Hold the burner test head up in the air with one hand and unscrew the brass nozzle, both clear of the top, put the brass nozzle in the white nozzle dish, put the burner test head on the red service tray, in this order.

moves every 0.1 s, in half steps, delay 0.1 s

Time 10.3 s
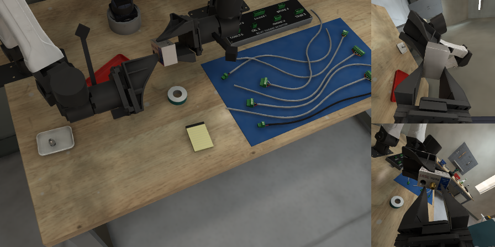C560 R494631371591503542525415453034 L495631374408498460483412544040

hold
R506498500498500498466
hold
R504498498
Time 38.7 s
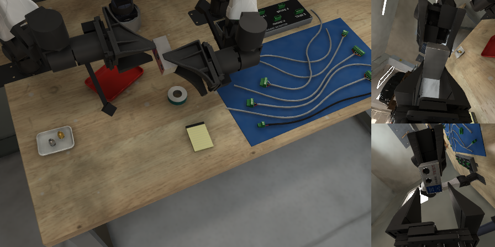C560 R493630375593500538487594532066 L497634370409498459482592535039

R526498507
R516498503
R508496502498500500500
hold
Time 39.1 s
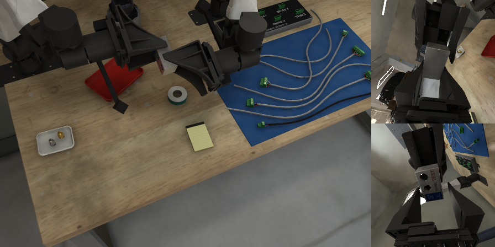C560 R498631377592501539486593533066 L497634370409498459482592535039

hold
R504494500498500500460
R504494500498500498460
R504494500498500498460
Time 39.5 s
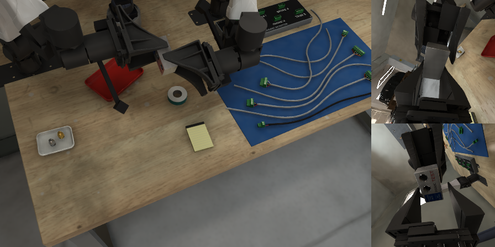C560 R498631377592502539485593533062 L497634370409498459482592535039

R504496500500500500460
R504494500498500498500 L500490498
R504476500492500492500 L500500498498498500500
R504458498487500487500 L502508500500498500500
R504454498485500485500 L502510500502498500500
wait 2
L500510500502498500526
hold
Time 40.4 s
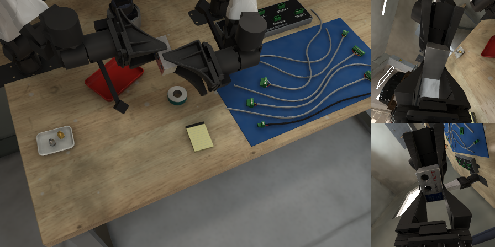C560 R498631377592501538486594532040 L496634371409498459483592535039

hold
hold
R502454498 L504508500
R490456490 L512510503502496500500
R473458485487502487500 L524510511504492500500
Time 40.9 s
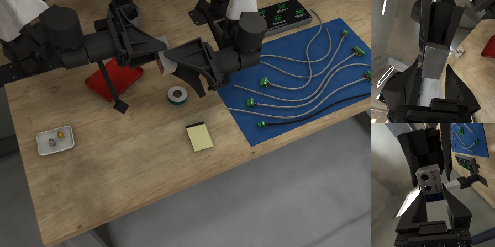C560 R498631377592501538486594532040 L497634370409498459482592535065

R451466470500510498500 L541506516504486500500
R438482465517518513500 L549496522502482500500
R455506482531516529500 L555494524502480500500
R478526511542508542500 L551496524502482500500
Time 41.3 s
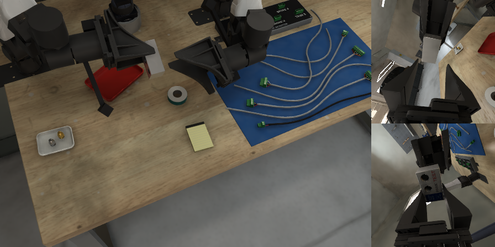C560 R490630372594504533482590540040 L503636373412500452479591537065

R487522531544506548500 L543498518500484500500
R482506549538508550500 L531500513500488500500
R473494561528508553500 L516500509
R465492564520508555500
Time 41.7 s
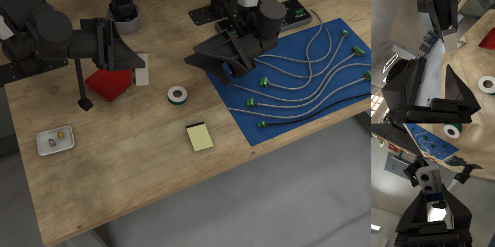C560 R485642378590531532456557569040 L512636376418500443476590536065

R457500564509508560500
R451512562499504562500 L502494502
R450530552489500567500
R458544538479496569500
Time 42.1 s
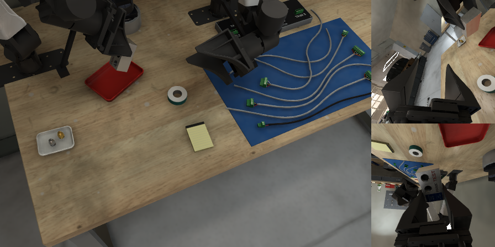C560 R474647391568566533441523577040 L512636377418501443475590536065

R471556527467490569500
R483562519461484566500
R492566508456480558500
R496564502458480548500
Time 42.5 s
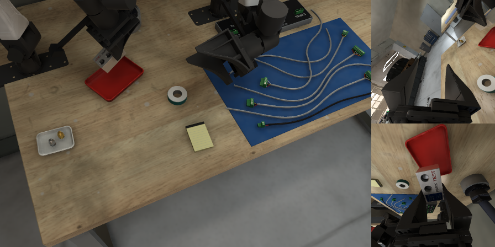C560 R465661398524595519429504570040 L512636377418501443475590536065

R500554502471488529500
R502540502
R502522502
hold
